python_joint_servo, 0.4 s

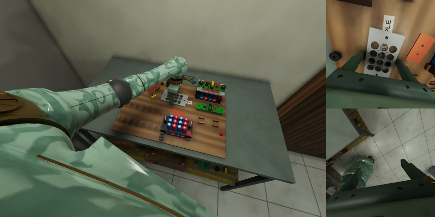R joints 8 42 12 115 152 165 114, 356 -434 145, 0 0 -100, 0 -100 0, 110. L joints 52 19 -42 54 73 -104 -27, 567 250 21, 0 0 -100, -98 -20 0, 94. Torso joints 362. Base. Head 32 55. Camera 119 39 608, 49 31 -82, 54 -84 0
right.servo_j([0.133, 0.729, 0.215, 2.008, 2.652, 2.876, 1.989])
right.gripper.move(0.110)
left.servo_j([0.909, 0.330, -0.727, 0.951, 1.277, -1.821, -0.466])
left.gripper.move(0.094)
torso.move(0.362)
base.move(0.000, 0.000, 0.000)
head.move(0.566, 0.957)

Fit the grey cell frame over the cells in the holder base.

left.servo_j([0.910, 0.329, -0.727, 0.951, 1.279, -1.825, -0.466])
left.gripper.move(0.069)
